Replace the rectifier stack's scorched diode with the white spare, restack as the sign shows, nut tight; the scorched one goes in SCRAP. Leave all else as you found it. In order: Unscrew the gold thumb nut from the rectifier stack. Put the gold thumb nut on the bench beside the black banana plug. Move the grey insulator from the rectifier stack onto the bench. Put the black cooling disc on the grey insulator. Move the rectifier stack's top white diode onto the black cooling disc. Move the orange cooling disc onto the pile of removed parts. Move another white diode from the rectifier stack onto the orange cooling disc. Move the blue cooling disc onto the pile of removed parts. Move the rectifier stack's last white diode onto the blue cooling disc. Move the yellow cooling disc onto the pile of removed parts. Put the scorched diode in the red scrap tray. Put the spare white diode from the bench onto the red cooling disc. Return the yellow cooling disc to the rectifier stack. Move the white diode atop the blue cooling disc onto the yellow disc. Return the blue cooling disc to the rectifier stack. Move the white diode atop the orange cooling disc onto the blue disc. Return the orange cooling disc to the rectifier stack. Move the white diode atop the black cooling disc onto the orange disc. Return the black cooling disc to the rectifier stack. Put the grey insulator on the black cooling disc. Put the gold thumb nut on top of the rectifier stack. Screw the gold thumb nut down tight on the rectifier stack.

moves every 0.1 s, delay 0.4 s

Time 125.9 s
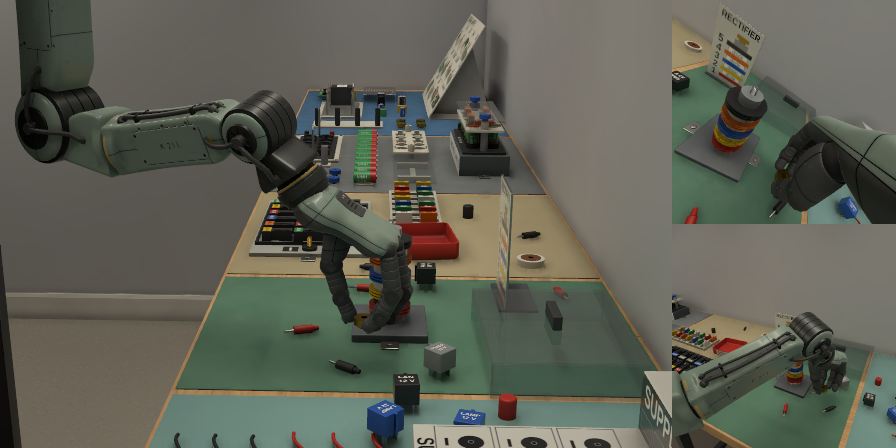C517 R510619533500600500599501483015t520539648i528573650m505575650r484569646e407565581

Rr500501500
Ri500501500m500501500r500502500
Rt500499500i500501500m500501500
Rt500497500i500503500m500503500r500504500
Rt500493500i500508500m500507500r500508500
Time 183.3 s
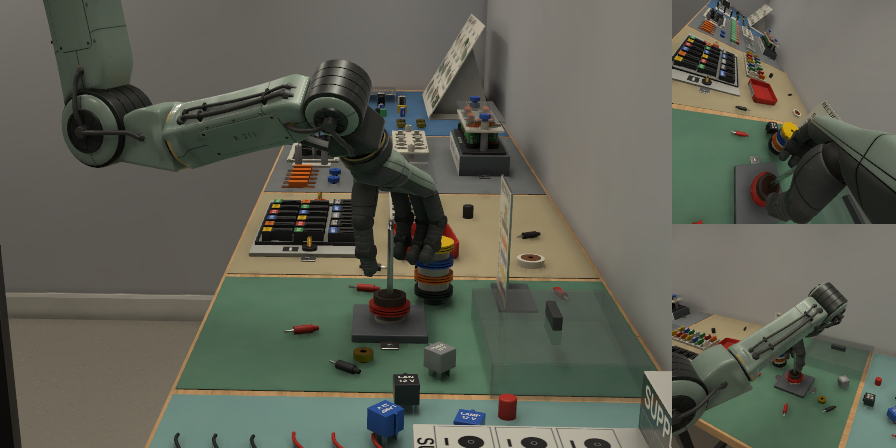C517 R518610560500600501566499575053t519521649i527592650m505592650r484593646e425564571

hold
Rt500501500i500498500m500498500r500498500
Rt500505500i500495500m500495500r500495500
Rt500508500i500492500m500492500r500491500
Rt500511500i500490500m500490500r500489500
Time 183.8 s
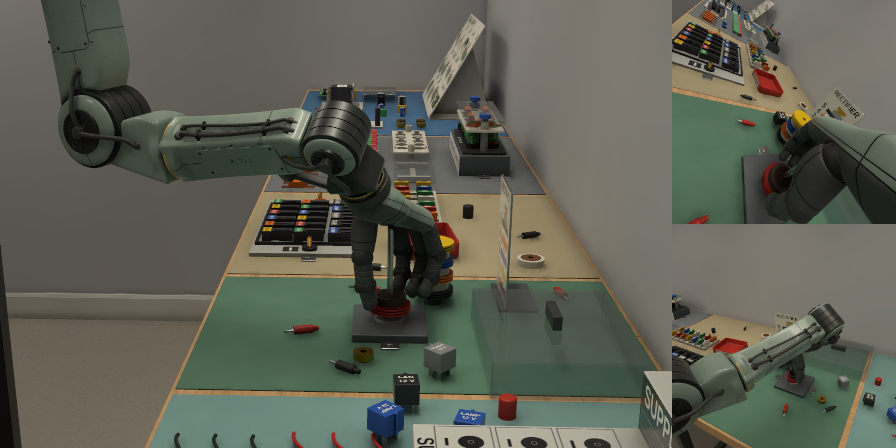C517 R518617560500600501566499575052t519521649i527592650m505592650r484593646e425564571

Rt500499500i500499500m501500500r500494500
Rt500504499i500498499m500499499r500496500
Rt501512497i500495498m500498498
Rt502520496i500489498m500494499r500498500
Rm500494499
Rt501513497i499491498
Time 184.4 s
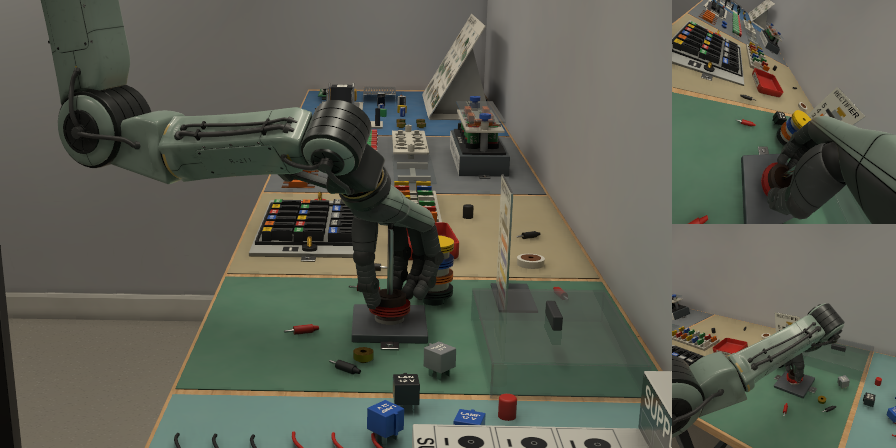C517 R518617560501600501566499575040t519526649i527585650m505585650r484582646e425564571

Rt501510498i499493499m500495499r500499500
hold
Rm501496499
R500499500
R500491500
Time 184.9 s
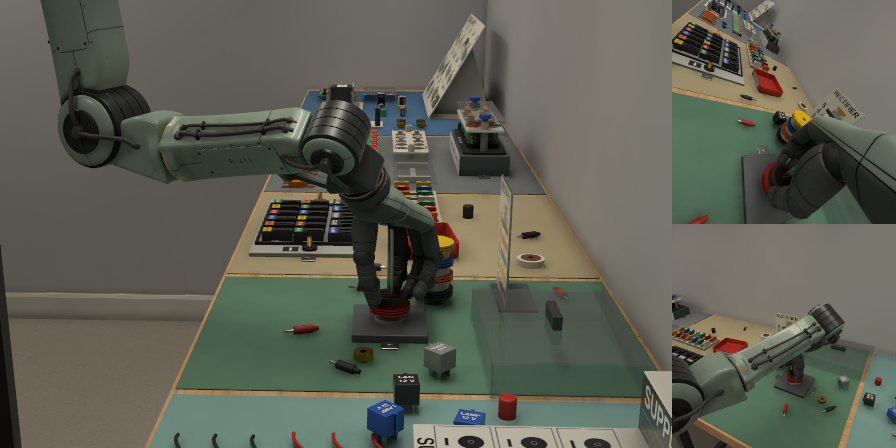C517 R518617560501600501566499575035t520530648i527583650m505584650r484580646e425564571

R500480500
R500468500
R500459500t500511498
R500455500500499500500t500513497i500493498m500495498
R500455500t500515496i500491497m500494498
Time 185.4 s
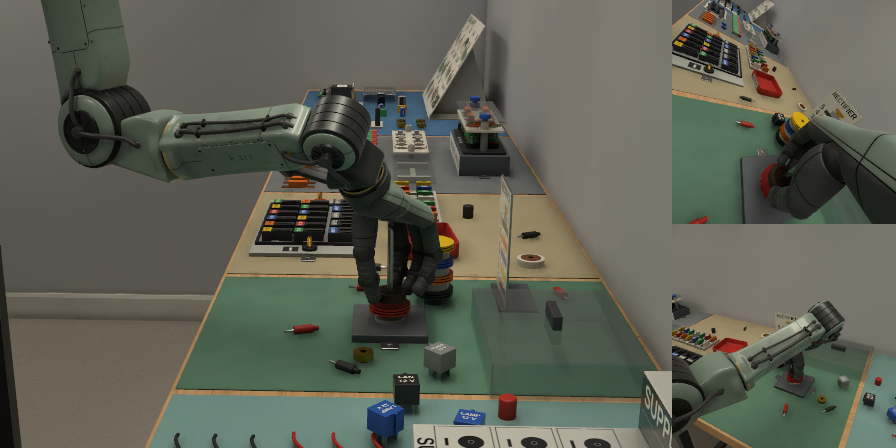C517 R518613560501600501566499575035t520530648i527583650m505584650r484579645e425564571

R501460501t501516496i500491498
R502465505t501517496i500490498m500493498r500499500
R504474519500497501500
R507482534500493501500
R511490545500492500500
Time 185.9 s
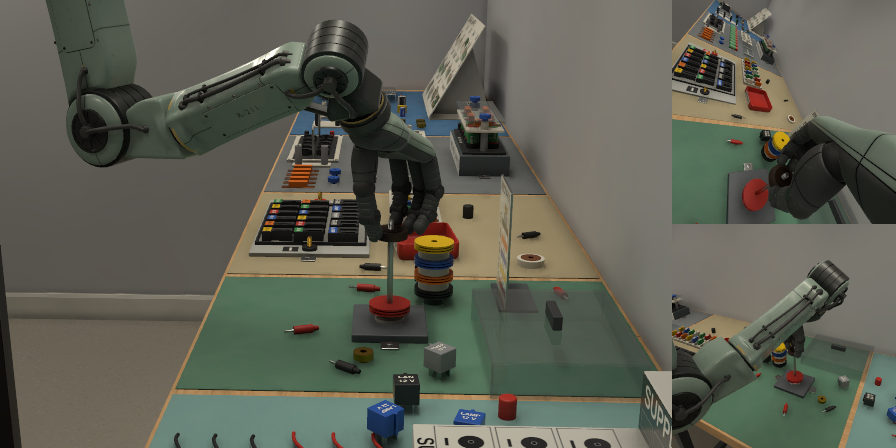C517 R518590560501600500566499575034t519530648i528582649m505584649r484579645e429563569

R512496550500491500500
R512499552501491500500
R512500551501491500500
R512500551501491500500
R512500551501491500500
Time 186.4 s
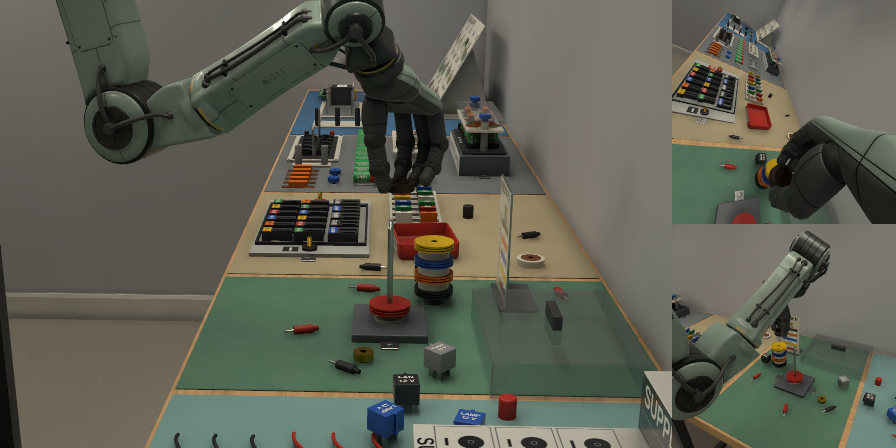C517 R522581579500600500556500583033t519530648i528582650m505584649r484578645e435562571

R512500552501491499500
R512500552501491499500
R512500552501491500500
R512502551500491500500
R512509549500491499500
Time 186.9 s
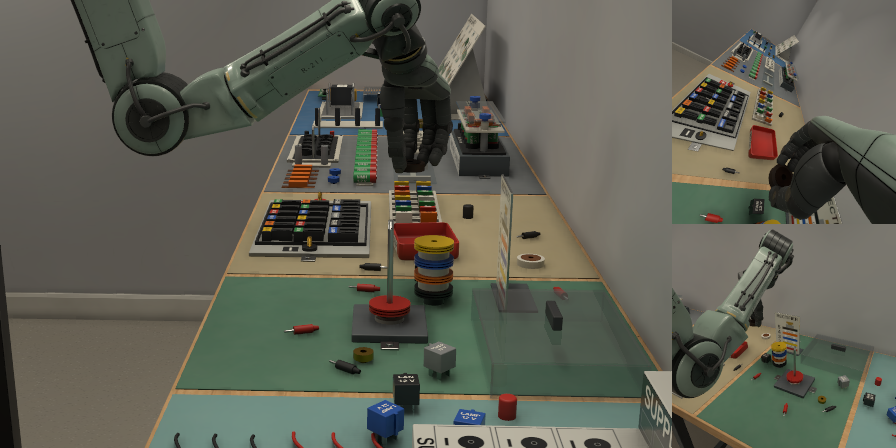C517 R528581607500600500541500591033t519530648i528582650m505584649r484578645e442560577

R511519545501492499500
R508532536501494499500
R506543526501495499500
R504549516t503517496
R503549508501499499500
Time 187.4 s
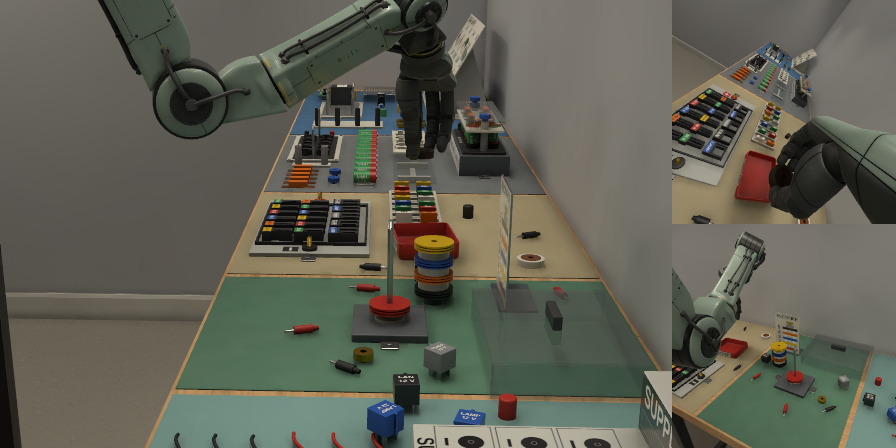C517 R534585634500600499526501597033t519530648i528582650m505584649r484578645e452556586

R501541503
R500529500
R499515499
R499505499
Rt501514497i499492498
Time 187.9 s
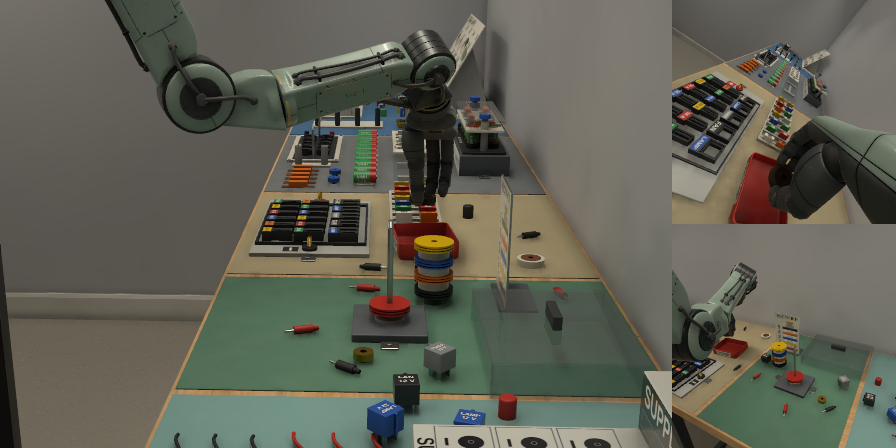C517 R536608643500600499521501598033t520530648i528582650m505584649r484578645e452556589

Rt501511498i499493499m501494499
hold
hold
R497508499
R495517499
R496523499
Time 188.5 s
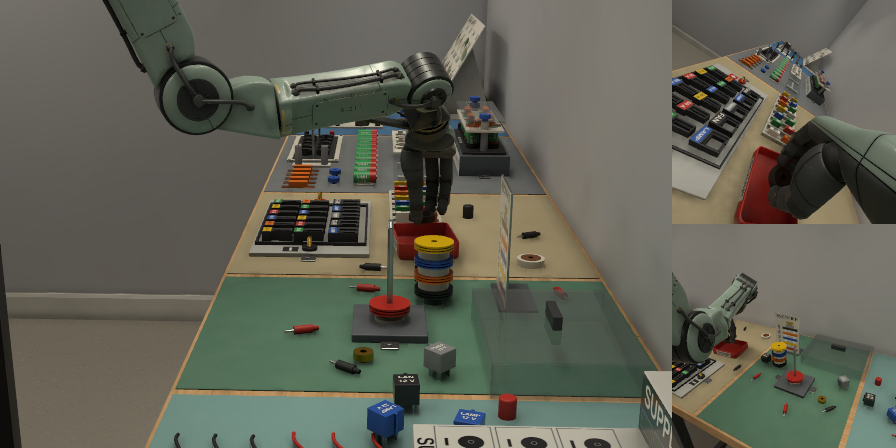C517 R536613643501600500521500598034t520530648i527582650m505583650r484578645e451556588

R499523500t501514497i499493498
R500518500t501516497i499492498
R500512500t501512497i500494498m500495498
Rt500504499i500498499m500498499
Rt500499500i501500500m500501500
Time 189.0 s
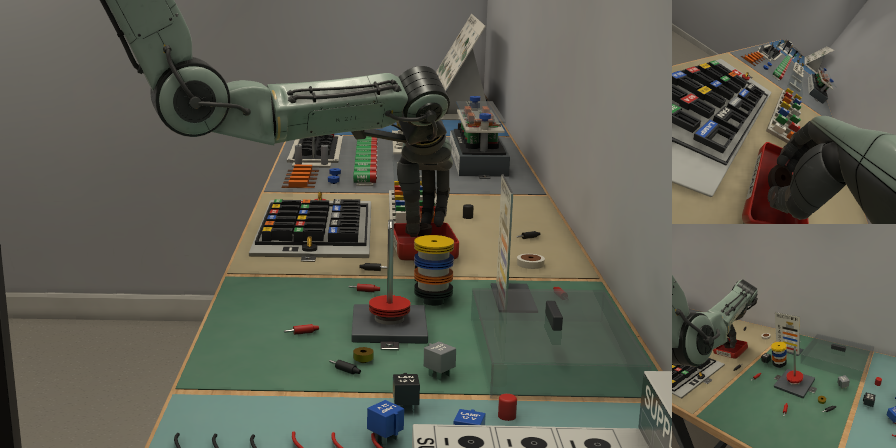C517 R534621643500600500521500598034t520529648i527582650m506583650r484578645e451557588

Rt500499500i500501500r500501500
R500501500t500499500m500501500r500502500
Rt500499500i500502500m500501500
Rt500497500i500504500m500503500r500504500
Rt500495500i500505500m500504500r500504500
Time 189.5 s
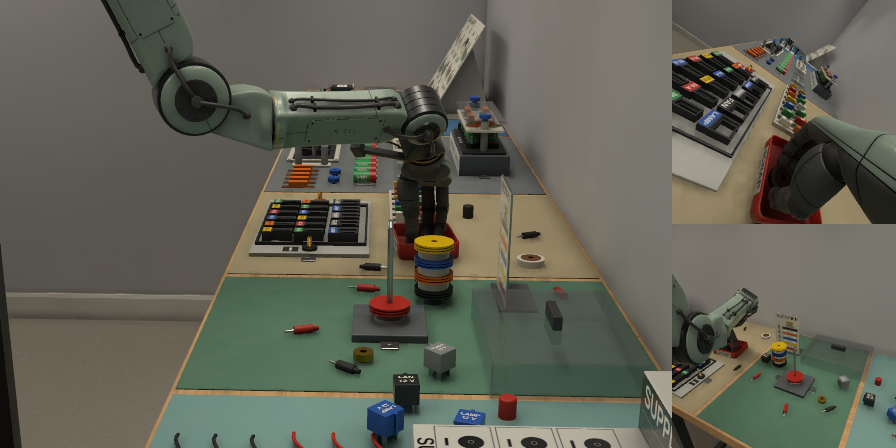C517 R534625643501600500521500598036t519528649i528582650m505584650r484578645e451557588

hold
Rt500498500
Rt500501500
hold
hold
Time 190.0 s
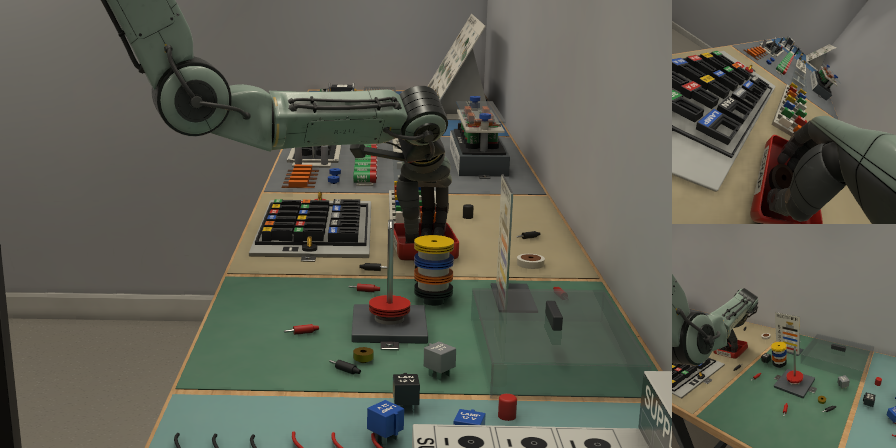C517 R534625643501600500521500598042t519525649i528586650m505587650r484582646e451557588

R500488500
R500475500
R501463499r500504500
R502457498500502501500t500498500i500502500m500501500r500507500
R508461497500507501500t500496500i500504500m500504500r500509500
R513470495500511501500r500506500
R517481493500515500500
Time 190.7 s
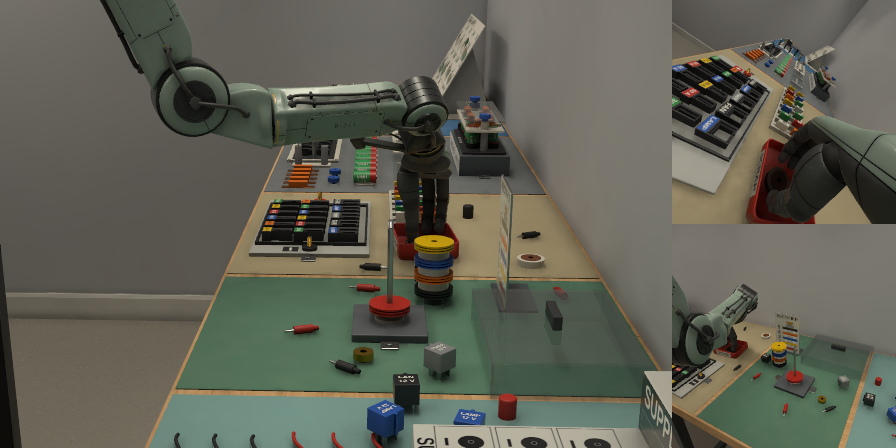C517 R534618643501600500521500598045t520524649i528588650m505589650r484584646e450557588

R519491493500517500500
R520497492500518500500
R521499491500518500500
R520500491500518500500
R520500492500518499500
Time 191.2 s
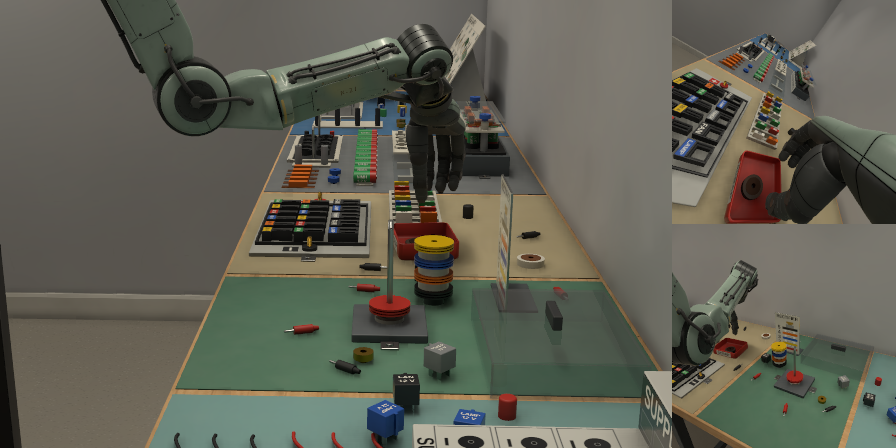C517 R540602640500600500539500592052t519521649i528592650m505593650r484593646e451557588

R520500492500518499500
R520500492500518499500
R521499492500518499500
R521499492500518499500
R520500492499518499500
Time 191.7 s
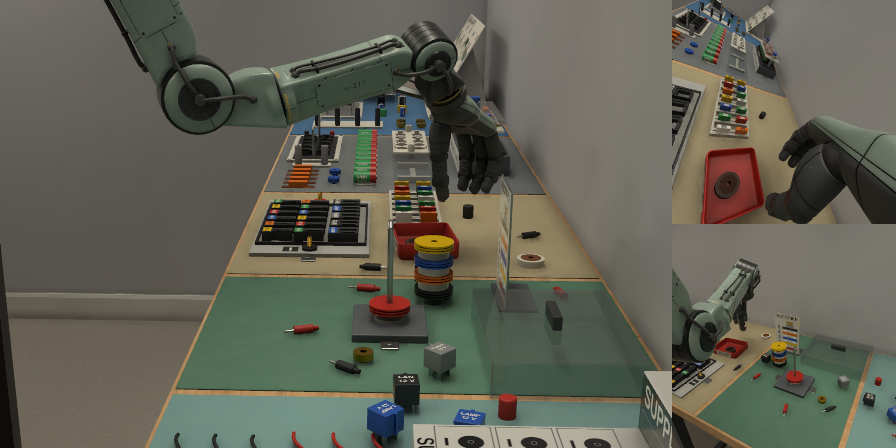C517 R552601636500600500568500573053t519520649i528592650m505593650r484593646e453556588

R520501492499518500500
R520500492500518499500
R520500491500518499500
R520500491500518500500
R521500492499518499500
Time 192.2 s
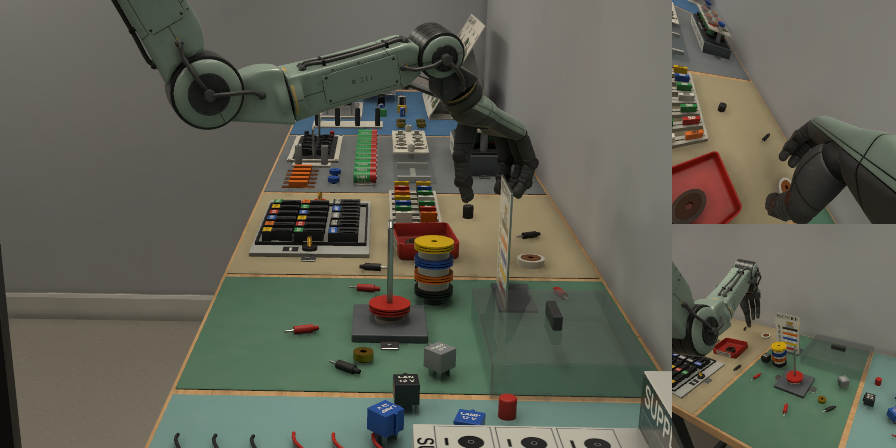C517 R563601631500600500589500546053t519520649i528592650m505593650r484593646e457554590

R519507492499518499500
R518514492500516500500
R514527494500512500500
R509536496499509499500
R504535498
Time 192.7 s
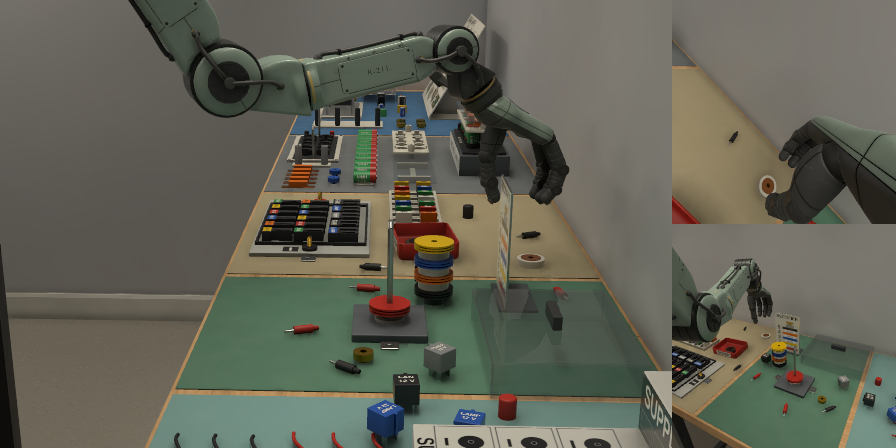C517 R575602627501600500599499512053t519520649i528592650m505593650r484593646e464550593

R500527500
R499515500
R499505500500500500500
hold
hold
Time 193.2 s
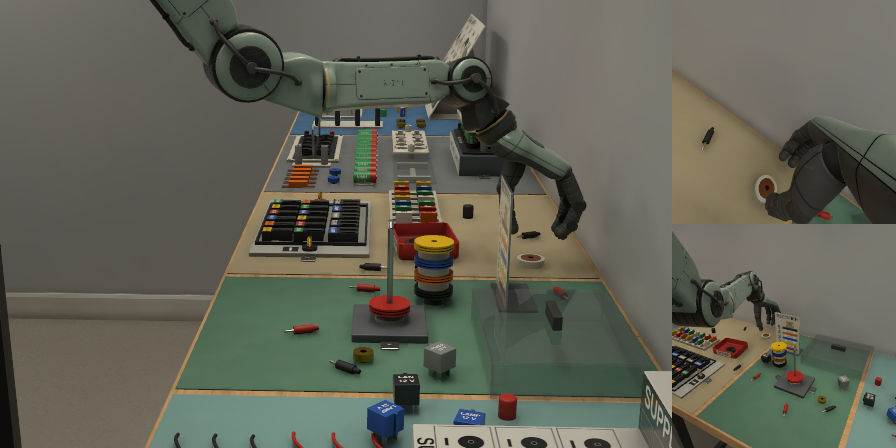C517 R581616625501600500600499495053t519520649i528592650m505593650r484593646e469546595

hold
R497508502
R495516503t500503500i500499500m500498500r500498500
R496517502m500499500r500497500
R499512500t501509499i500496499m500498499
R499507499t500501500i500498500m500498500
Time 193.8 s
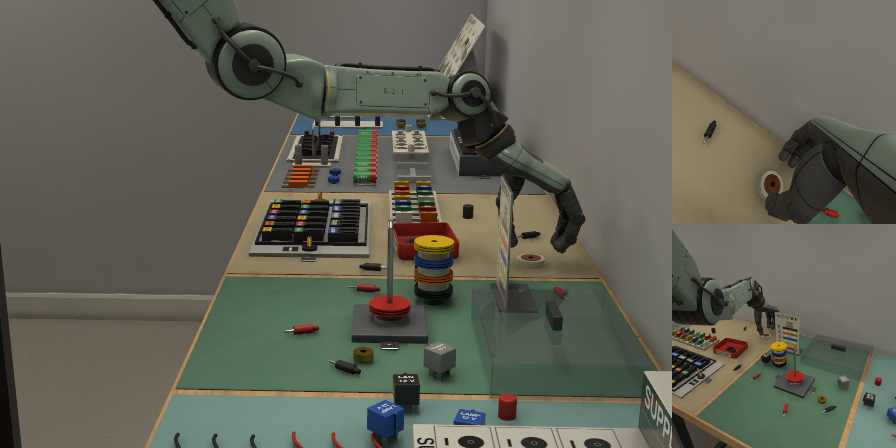C517 R580620625501600500600499495053t519520649i528592650m505593650r484593646e469546596

Rt500505500i500497500m500498500
Rt499497501i500501501m500500501
Rt500501500i500499500m500499500r500498500
R500501500t500507499i500496500m500497500r500494500
Rt501515497i499491499m500495499
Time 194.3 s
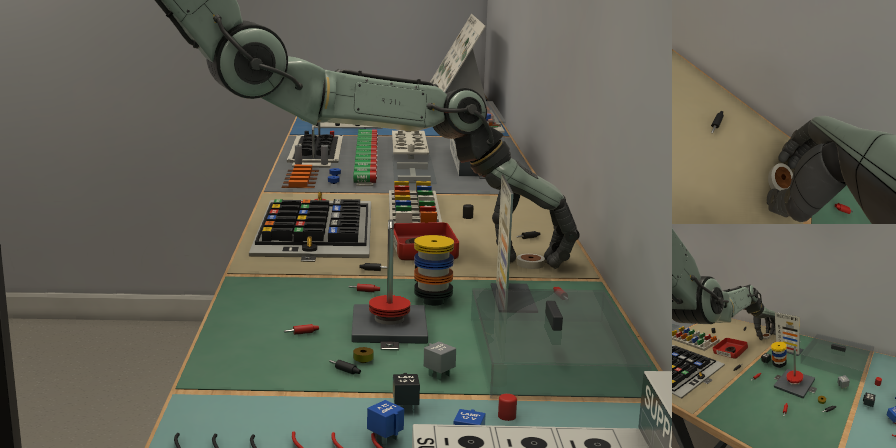C517 R579626625501600500600499495044t520526648i528589649m505590650r484590646e470545596

Rt501519496i499490498m500494498r500495500
Ri500491498
Rt500514497i500490498m500493499r500497500
R500500500
Ri499490498
